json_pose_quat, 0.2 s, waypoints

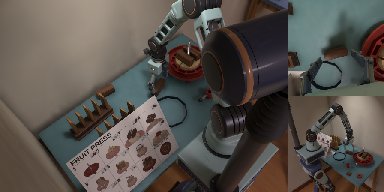R 488 -108 846, 0 1 -100, 27 -96 -1, 110. Base. Camera -132 437 1919, 47 -33 -82, -66 -75 -7
{"arm": {"position": [0.488, -0.108, 0.846], "rotation": [0.004, -0.991, -0.137, -0.003], "gripper": 0.110}, "base": [0.000, 0.000, 0.000]}

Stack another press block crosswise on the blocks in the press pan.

{"arm": {"position": [0.492, -0.106, 0.826], "rotation": [0.004, -0.990, -0.143, -0.003]}}
